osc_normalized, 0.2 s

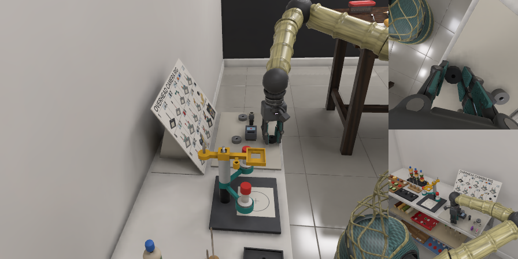R 614 -54 814, 0 0 -100, 98 20 0, 33. Camera 706 971 1529, 16 -82 -55, -99 -14 -8

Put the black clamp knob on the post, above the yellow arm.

[-0.004, 0.003, 0.050, 0.000, 0.000, 0.000, 0.58]
